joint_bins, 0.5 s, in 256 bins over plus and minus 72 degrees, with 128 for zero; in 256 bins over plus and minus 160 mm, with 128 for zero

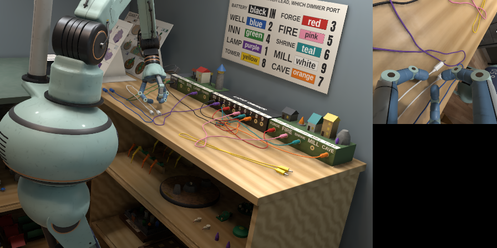R joints -40 47 97 152 -64 40, 368 200 37, -10 -57 -82, -92 -26 29, 27, tips 0 -22 133, 19 11 132, -18 11 133. Torso joints 311. Base. Camera -437 -1158 539, 54 77 -34, 84 -54 11

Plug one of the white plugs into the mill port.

127 126 133 119 134 123 49 128 128 128 128 128 128 128 128 128 128 128 128 128
